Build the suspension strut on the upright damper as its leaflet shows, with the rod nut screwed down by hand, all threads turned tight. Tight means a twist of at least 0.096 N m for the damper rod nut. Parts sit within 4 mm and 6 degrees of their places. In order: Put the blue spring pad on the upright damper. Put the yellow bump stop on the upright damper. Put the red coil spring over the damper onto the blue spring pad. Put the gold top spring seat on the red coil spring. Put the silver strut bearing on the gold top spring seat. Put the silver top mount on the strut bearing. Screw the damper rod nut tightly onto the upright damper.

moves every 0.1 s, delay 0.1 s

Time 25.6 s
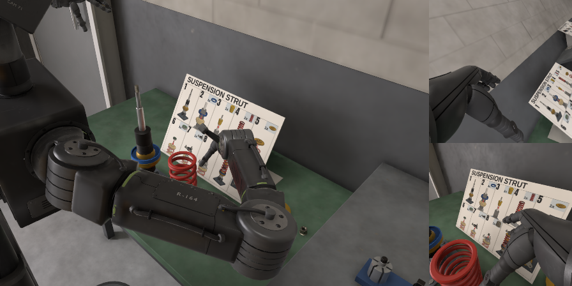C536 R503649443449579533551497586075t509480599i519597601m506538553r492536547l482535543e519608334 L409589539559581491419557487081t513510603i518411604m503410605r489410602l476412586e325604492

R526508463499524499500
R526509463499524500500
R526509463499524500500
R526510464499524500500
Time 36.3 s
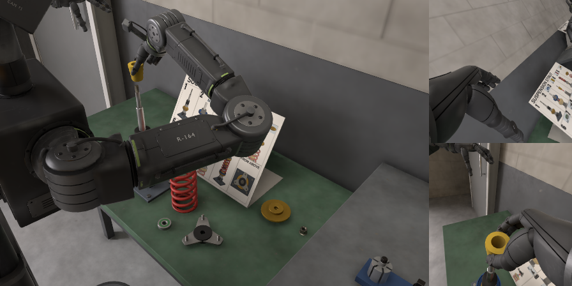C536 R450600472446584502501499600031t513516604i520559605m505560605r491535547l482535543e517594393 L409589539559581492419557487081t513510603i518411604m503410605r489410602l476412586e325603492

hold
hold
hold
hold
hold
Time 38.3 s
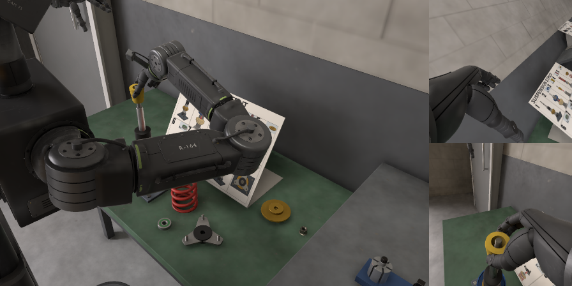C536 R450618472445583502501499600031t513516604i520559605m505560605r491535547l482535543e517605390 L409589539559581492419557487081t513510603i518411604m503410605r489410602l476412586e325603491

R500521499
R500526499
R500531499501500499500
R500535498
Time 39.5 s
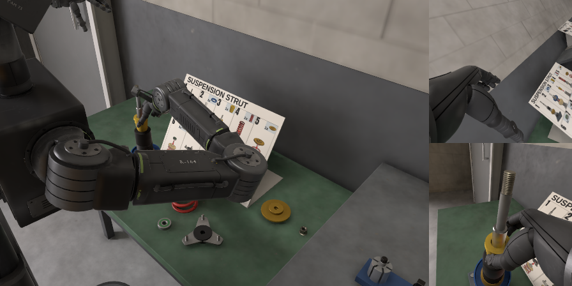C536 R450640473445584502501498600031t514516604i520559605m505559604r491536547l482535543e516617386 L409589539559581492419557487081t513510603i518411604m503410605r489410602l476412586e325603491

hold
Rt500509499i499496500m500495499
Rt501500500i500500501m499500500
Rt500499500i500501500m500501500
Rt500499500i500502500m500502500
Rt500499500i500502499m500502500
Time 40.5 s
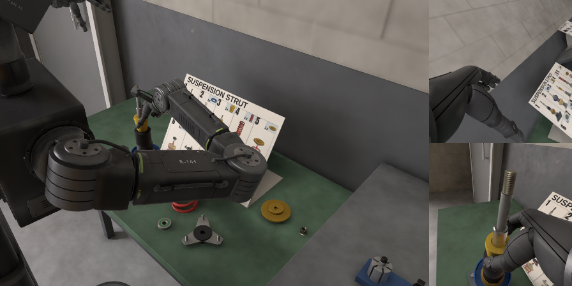C536 R450640472445584502501498600049t514507605i520569605m505569605r491535548l482535544e516617386 L409589539559581492419557487081t513510603i518411604m503410605r489410602l476412586e325603491

Rr500499503
Rl500500503
Rm500501501r500500502l501500501
R502497499l501500501
R507493499l501500501
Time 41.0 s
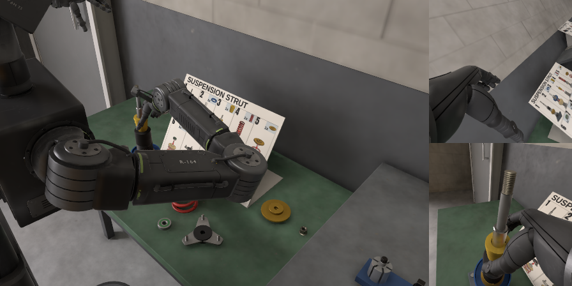C536 R450640472445584502501498600060t513503605i520576605m505576605r491534553l482533549e516617386 L409589539559581492419557487081t513510603i518411604m503410605r489410602l476412586e325603491

R511489499r500500502l500500501
R513487498l500500501
R514486498
R515484498r500500501
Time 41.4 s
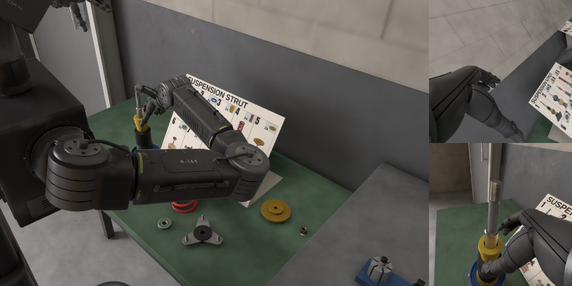C536 R454637472445584502501498600060t513503605i520576605m505576606r491534555l482533550e517615385 L409589539559581492419557487081t513510603i518411604m503410605r489410602l476412586e325603491

R517480499
R521474499
R521470499
R518470498e505481497
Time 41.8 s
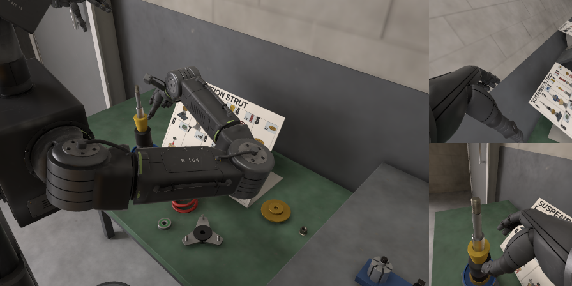C536 R460629473445584502501498600060t513503605i520576605m505576606r491534555l482533550e519611383 L409589539559581492419557487081t513510603i518411604m503410605r489410602l476412586e325603491

R512477498 Le502502502
R506486498
hold
hold
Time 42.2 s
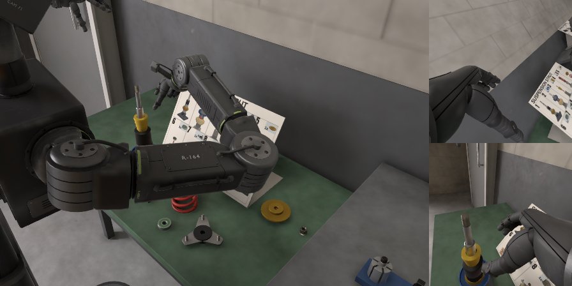C536 R463623472445584502501498600060t513503605i520576605m505576606r491534555l482533550e520607382 L409589539559581492419557487081t513510603i518411604m503410605r489410602l476412586e325604492

hold
Rt500494500i498494500m498494500r500498500l501499501
Rt501493500i498493500r500501504l501501503
Rt502488499i501496501m497495501r499500504l500500503
Rt503488498i502492500m499492499r499501504l499500504
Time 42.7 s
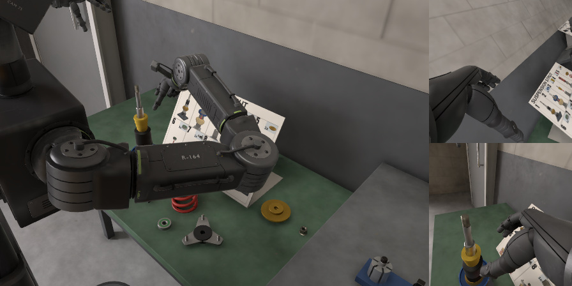C536 R463623472445584502501498600062t514496605i518570606m503570606r491534558l483533552e520607382 L409589539559581492419557487081t513510603i518411604m503410605r489410602l476412586e325604492

Rt502487496i502492499m500492498r499501504l499500504
Rt500487495i500492500m501492499r499501504
Rt499488494i499492499m501493498r499501504l499501504
Rt499491496i499492499m500493498r500501504l499501504
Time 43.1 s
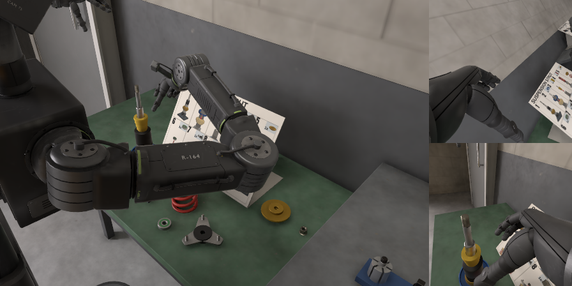C536 R463623472445584502501498600068t515481600i520561605m503561604r490535563l481533556e520607382 L409589539559581492419557487081t513510603i518411604m503410605r489410602l476412586e325604492

Rt499493496i499492498m500493497r500502504
Ri499493498m500493497r500502504l500502504
Ri499493498m500493497r500502504l500502504
Ri499493498m500493497r500502504
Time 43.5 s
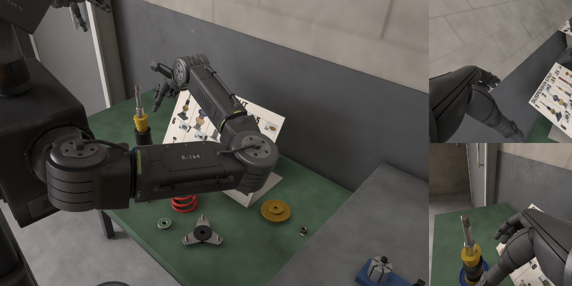C536 R463623472445584502501498600064t514475597i519552603m503553601r490537568l480535561e520607382 L409589539559581492419557487081t513510603i518411604m503410605r489410602l476412586e325604492

Ri499493497m500494496r500502504l500502504
Ri499493497m501494496r500503504l500502503
R501499496502499498500i500493497m501494496r500503504l500502503
R504498493505498496500i500493496m500494496r500503504l500503503
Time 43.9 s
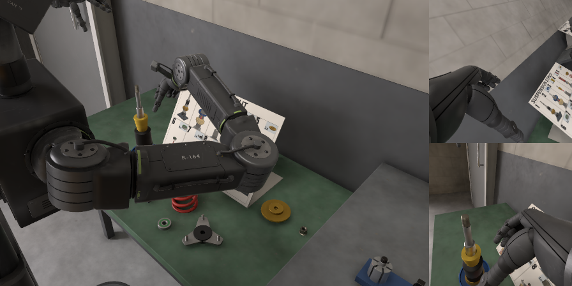C536 R464623472446584502501498600057t514475596i518543600m504545596r490540573l480537565e520607382 L409589539559581492419557487081t513510603i518411604m503410605r489410602l476412586e325604492

R507499487508497492500i500493496m500494496r500503504l500503503
R510501483512497490500i499494496m500495495r500503504l500503503
R512504479515496487500i499494496m500495496r500504504l500503503
R513508477516496487500i499494495m500495495r500504504l500503503
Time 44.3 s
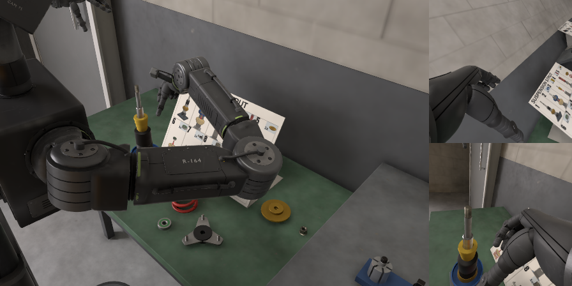C536 R467624468455588511497486599050t514475596i517535595m504538591r490543577l480540569e522608375 L409589539559581491419557487081t513510603i518411604m503410605r489410602l476412586e325604492

R513511476517497486500i499494495m500495495r500504504l500503503
R513514476518498487500i500495496m500495495r500504504l500504503
R513517476518498487500i500497497m500496495r500504503l500504503
R514521476518499488500i500498498m501496495r500505503l500504503
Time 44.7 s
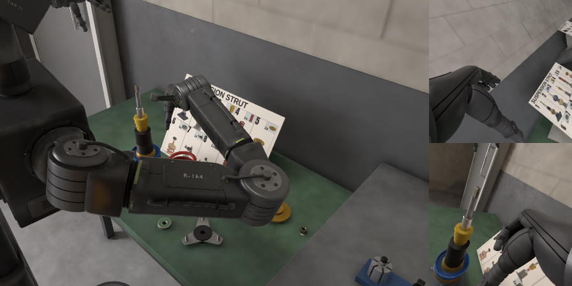C536 R472628461468590529490467594043t514475596i517529590m504532585r490548582l480545573e522613361 L409589539559581491419557487081t513510603i518411604m503410605r489410602l476412586e325604492

R514525475518499488500i500499498m501496495r500505503l499504503
R514530475519500489500i500499498m501497495r500505503l499504502
R513536476519501490500m500498496r500505503l499504502
R512543478517502491500i500500498m500499496r499505503l500504502
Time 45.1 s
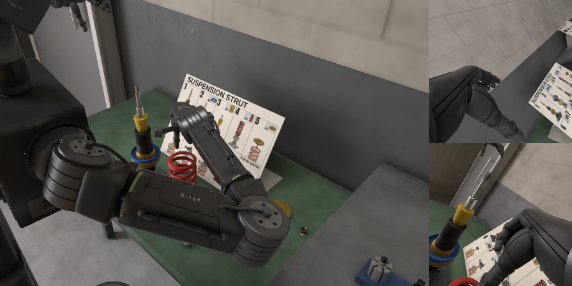C536 R477637454480585548484449584041t514475596i517528587m505529579r490554586l479550576e519620345 L409589539559581491419557487081t513510603i518411604m503410605r489410602l476412586e325604492

R509544482513501493500i500500498r499505502l500505502
R505540488508501496500m500500499r499506502l499505502
R501528494i500499498r500506502l499505502
R500516498i500499497r500506502l499505502
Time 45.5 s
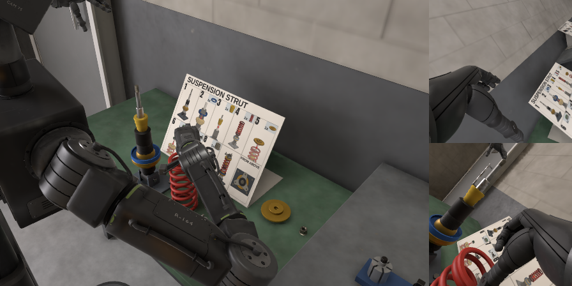C536 R480651450486580559482440578041t514475596i517527585m505528577r489561589l478555579e513628335 L409588539559581492419557487081t513510603i518411604m503410605r489410602l476412586e325604492

Rr500506502l499505501
R500501499r500506501l499505501
Ri500500498r500506501l499505501
Ri500500498r500506501l499505501
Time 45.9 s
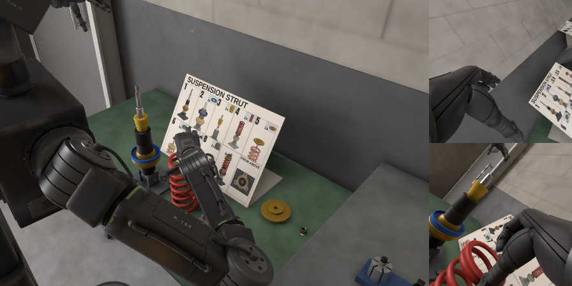C536 R480652450486580559482440578040t514475596i517526582m505528577r489568591l477561580e512629335 L409589539559581492419557487081t513510603i518411604m503410605r489410602l476412586e325604492

Ri500500498r499506501l499505500
Ri500500497r499506501l499505500
Rr499507500l499505500
Rr500507500l499505500
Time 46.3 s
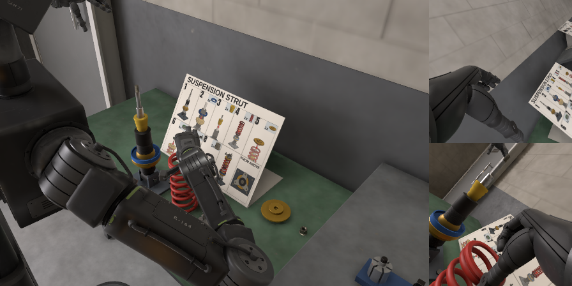C536 R480652450486580559482440578040t514475596i517526578m505528577r488576592l476567581e512629335 L409589539559581492419557487081t513510603i518411604m503410605r489410602l476412586e325604492

Rr500507500l499506500
Rr500507500l499506499
Rr499507499l499506499
Rr499507499l499506499
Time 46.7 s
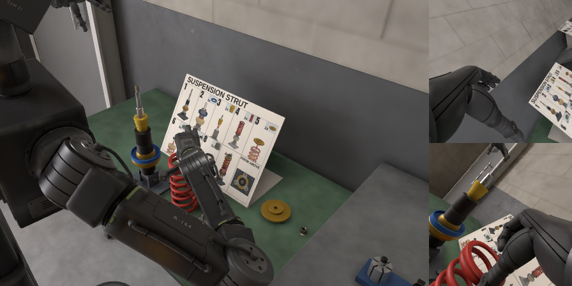C536 R480652450486580559482440578040t514475596i517526578m505528577r488584592l475574580e512629335 L409589539559581492419557487081t513510603i518411604m503410605r489410602l476412586e325604492

Rl499505499
Rr500503500
Rr500503500l500503500
Rl500502500
Rl500502500
Rr500502501l499502500
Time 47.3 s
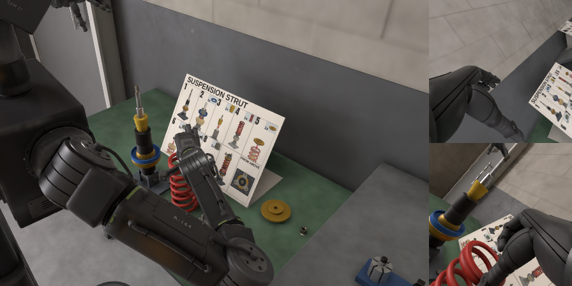C536 R480652450486580559482440578040t514475596i517526578m505528577r487593592l473582579e512629335 L409589539559581492419557487081t513510603i518411604m503410605r489410602l476412586e325604492

hold
Rr500502501
Rr500502500l500502500
Rr500503500
hold
Rr500502500l500502500
Rr500502500
Rr500502500
Rr500502500l499502500
Rr500502500
Rr500502500
Rr500502500l500502500
Rr500502500
Rr500502500l500502500
Rr500503500l500502500
Rl499502499
Rr500503499l499502499
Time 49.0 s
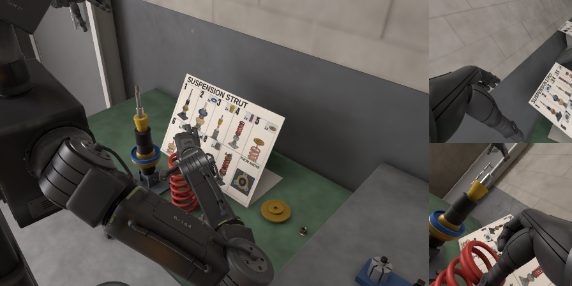C536 R480652450486580559482440578040t514475596i517526578m505528577r487603592l471591579e512629335 L409589539559581492419557487081t513510603i518411604m503410605r489410602l476412586e325604492

R500504499r499505498l499504498
R500515499r499505498
R500524499r499505499l499503499
R500529498r500504499l499503499
R500528498r500504499l499503499
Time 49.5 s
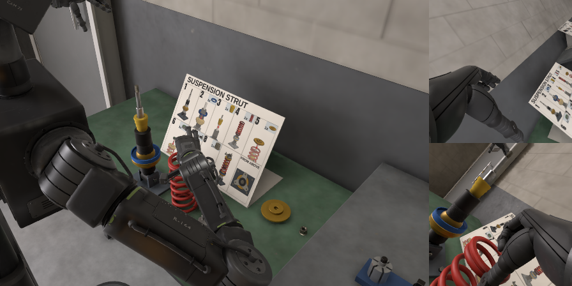C536 R480657450486580559482440578040t514475596i517526578m505528577r486609590l470595577e511632335 L409589539559581492419557487081t513510603i518411604m503410605r489410602l476412586e325604492

R500525497r500505498l499503498
R500519494r500505497l499503498
R501512491r500505497l499503498
R502506487r499505496
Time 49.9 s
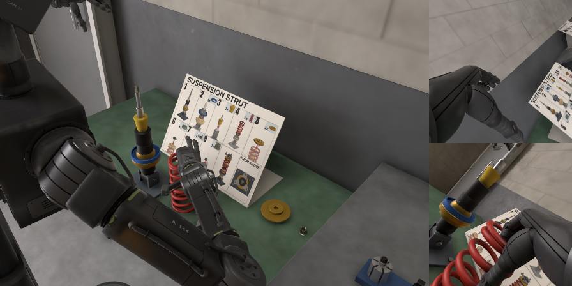C536 R480666449486580559482440578040t514474596i517526578m505528577r486615587l469599575e509634334 L409589539559581492419557487081t513510603i518411604m503410605r489410602l476412586e325604492

R503503486r499504496l500503498
R503502488r499504496l499503498
R502501492l499503497
hold
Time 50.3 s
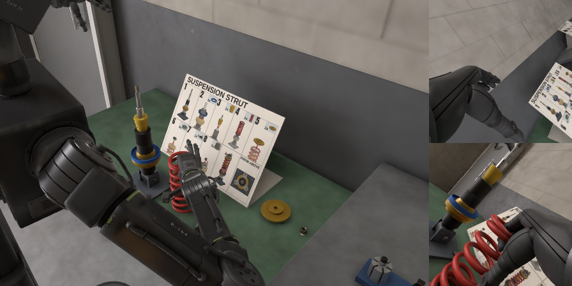C536 R481667445486580559482440578040t514474596i517526578m505528577r485620583l468603572e509632331 L409589539559581492419557487081t513510603i518411604m503410605r489410602l476412586e325604492

hold
hold
Rt499502501i499499494m500498492
Rt499509505
Rt499513507m500499493
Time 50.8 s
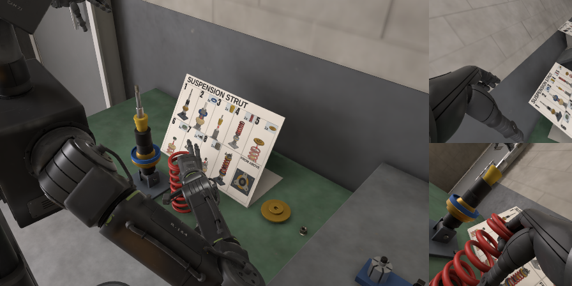C536 R481667445486580559482440578039t514475597i516526575m505527573r485621582l468604571e509632330 L409589539559581492419557487081t513510603i518411604m503410605r489410602l476412586e325604492

Ri500500494m500501495
Ri500499494m500502495
Ri501499495m500502495
Rm499502495
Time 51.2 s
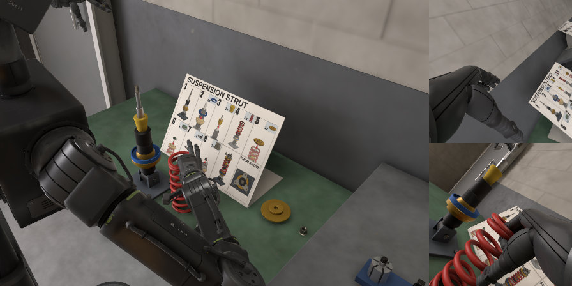C536 R481667445486580558482440578027t513487603i516526570m505528566r485621582l468604571e509632330 L409589539559581492419557487081t513510603i518411604m503410605r489410602l476412586e325604492

R499498498m499502496
Rm499502496
Rm500503496
Rm501502497
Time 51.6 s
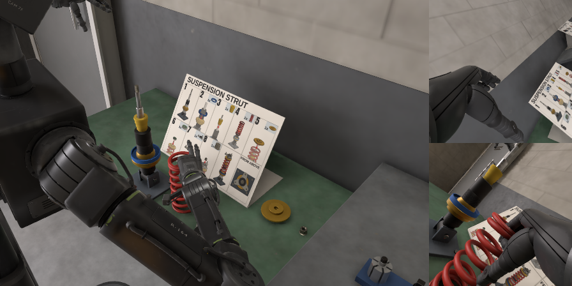C536 R481668445486580559482440578027t513488603i517526569m504529563r485621582l468604571e509632330 L409589539559581492419557487081t513510603i518411604m503410605r489410602l476412586e325604492

Rm502502499
Rm502501501
Rm502500502
R500497498502500500500m501499503
R500497499506500501500m499498503
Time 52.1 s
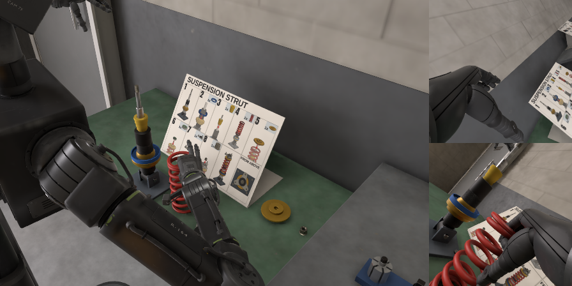C536 R481667445486580559482439578027t513488603i517526568m506530564r485621582l468604571e508632330 L409589539559581492419557487081t513510603i518411604m503410605r489410602l476412586e325604492

R500496500511500502500m497498502
R500495501515500503500m497499500
R500494501517500503500m497501497
R500494500517500504500m498502496
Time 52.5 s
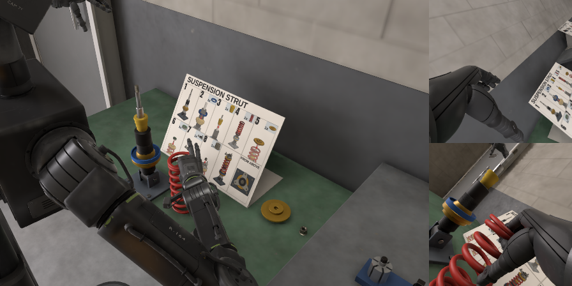C536 R481666446484571568484430569026t513487602i517525569m504527566r485621582l468604571e505636329 L409589539559581492419557487081t513510603i518411604m503410605r489410602l476412586e325604492

R501492500514500503500t499502501m499502496
R500489499510500502500t499507502m502502496
R500485499506500501500t499513504m503502496
R499482499t500520506m503502496
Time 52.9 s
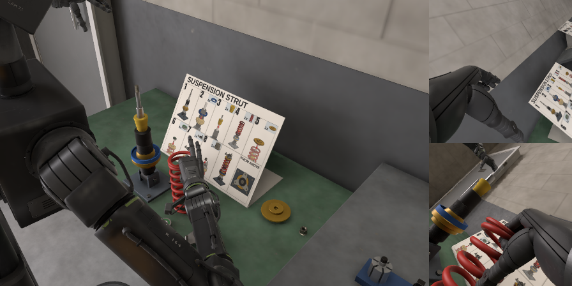C536 R481664447482559578486420558033t512482600i517525569m503529564r485621582l468604571e503639328 L409589539559581492419557487081t513510603i518411604m503410605r489410602l476412586e325604492

R499481498m503502498
Rm503500500
hold
hold
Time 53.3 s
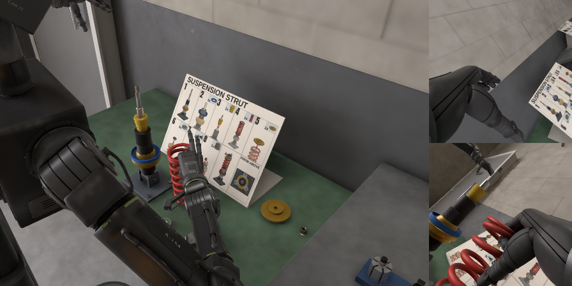C536 R481659447481558579487419557029t512487602i517526569m507531563r485621582l468604571e503638327 L409589539559581492419557487081t513510603i518411604m503410605r489410602l476412586e325604492

hold
R500486498
R500474498
R500458498
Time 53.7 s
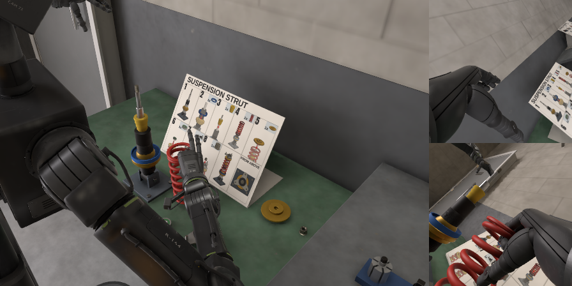C536 R481658447481559579487419557029t513487602i517526569m508530564r485621582l468604571e504637327 L409589539559581492419557487081t513510603i518411604m503410605r489410602l476412586e325604492

R500449498
R500443498
R500441498
R499439498
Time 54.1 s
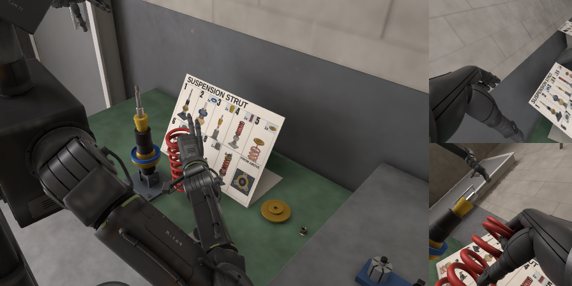C536 R481641447481559579487419557029t513487602i517526569m508530564r485621582l468604571e507632326 L409589539559581492419557487081t513510603i518411604m503410605r489410602l476412586e325604492

R499439498
R499439498
R498439499501499500500
R497439500501498500500
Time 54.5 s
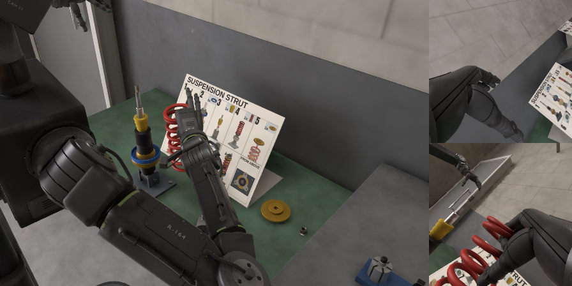C536 R481622447481559579487419557029t513487602i517526569m508530564r485621582l468604571e512624328 L409589539559581492419557487081t513510603i518411604m503410605r489410602l476412586e325604492

R496440501501497500500
R493440503501495500500
R491441505501494501500
R489441507501492501500
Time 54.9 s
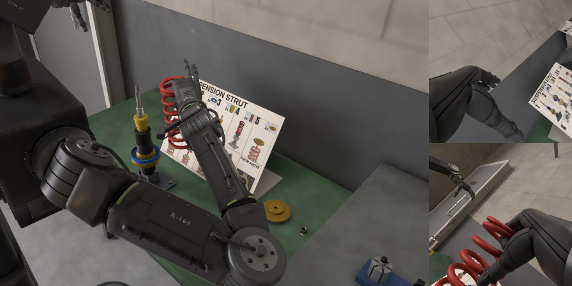C536 R480602448478559578484419557029t513487602i517526569m508530564r485621582l468604571e519613334 L409589539559581492419557487081t513510603i518411604m503410605r489410602l476412586e325604492

R486442510500490501500e516454525
R484443513500488500500
R481445515500486501500
R478450518500484501500
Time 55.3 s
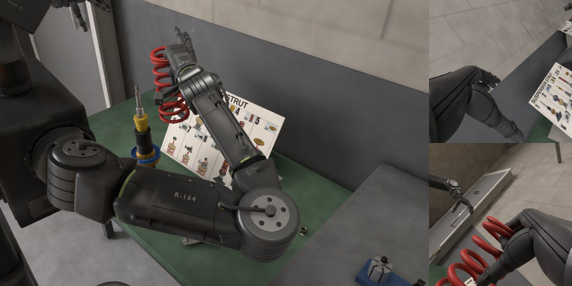C536 R475584452469560574478420556029t513487602i517526569m508530564r485621582l468604571e523598344 L409589539559581492419557487081t513510603i518411604m503410605r489410602l476412586e325604492

R475455520499482501500
R473462521499480501500
R472468522499479501500
R472476521499479501500
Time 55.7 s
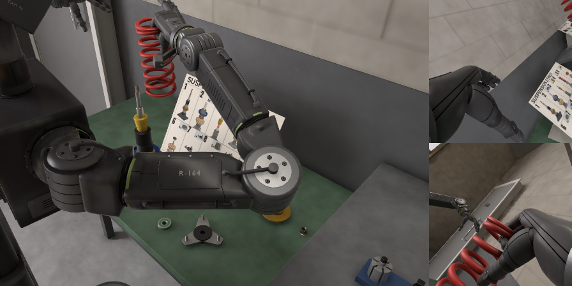C536 R466570460454561564467421552028t512487602i517526569m508530564r485621582l468604571e524596364 L409589539558581492419557487081t513510603i518411604m503410605r489410602l476412586e325604492

R472483521499480501500
R474491520499482501500
R476499518499484501500
R482506513500488501500
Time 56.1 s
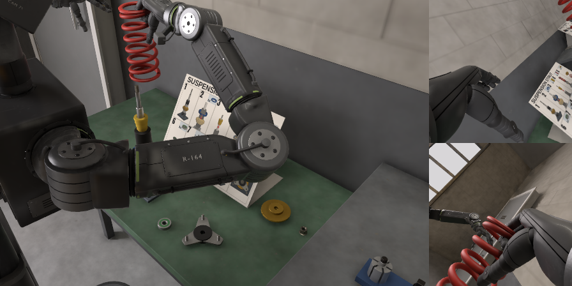C536 R456565467440562550457422545028t512488603i517526569m508530564r485621582l468604571e520599383 L409589539558581492419557487081t513510603i518411604m503410605r489410602l476412586e325604492

R488512508500492501500
R494509503
R498504500500498500500
hold
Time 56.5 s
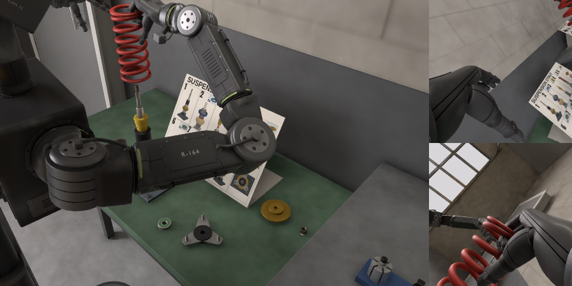C536 R452569471435562544453422541028t512488603i517526569m508530564r485621582l468604571e518603388 L409589539559581492419557487081t513510603i518411604m503410605r489410602l476412586e325604492

hold
R500498497
hold
R500503497e501502497
